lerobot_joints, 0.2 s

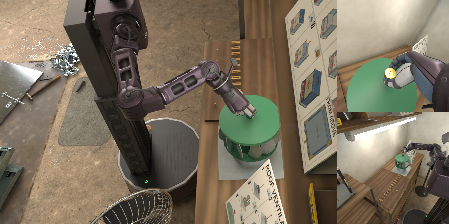R joints 64 87 -60 113 51 -75 104, 477 -441 271, 39 16 -91, 40 -92 0, 30, tips 14 19 105, 20 60 105, 5 61 105, -8 34 53, -18 33 48. Torso joints 762. Base. Camera 380 -1284 1356, -13 62 -77, 98 -2 -18
{"j1.pos": 64.3, "j2.pos": 87.1, "j3.pos": -60.2, "j4.pos": 112.9, "j5.pos": 50.7, "j6.pos": -75.1, "j7.pos": 104.5, "grip.pos": 37, "thumb_x.pos": 13.9, "thumb_y.pos": 18.6, "thumb_z.pos": 104.6, "index_x.pos": 20.2, "index_y.pos": 60.5, "index_z.pos": 104.9, "middle_x.pos": 5.3, "middle_y.pos": 61.3, "middle_z.pos": 105.0, "ring_x.pos": -8.0, "ring_y.pos": 33.7, "ring_z.pos": 52.9, "little_x.pos": -18.2, "little_y.pos": 32.8, "little_z.pos": 47.7, "t1.pos": 761.8, "forward.pos": 0.0, "left.pos": 0.0, "turn_left.pos": 0.0}

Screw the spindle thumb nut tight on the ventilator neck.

{"j1.pos": 64.3, "j2.pos": 87.0, "j3.pos": -60.2, "j4.pos": 112.9, "j5.pos": 50.8, "j6.pos": -75.2, "j7.pos": 104.3, "grip.pos": 38, "thumb_x.pos": 12.8, "thumb_y.pos": 17.9, "thumb_z.pos": 104.6, "index_x.pos": 20.1, "index_y.pos": 60.0, "index_z.pos": 104.8, "middle_x.pos": 5.7, "middle_y.pos": 60.6, "middle_z.pos": 104.9, "ring_x.pos": -8.0, "ring_y.pos": 33.7, "ring_z.pos": 54.4, "little_x.pos": -18.1, "little_y.pos": 32.8, "little_z.pos": 48.2, "t1.pos": 761.8, "forward.pos": 0.0, "left.pos": 0.0, "turn_left.pos": 0.0}
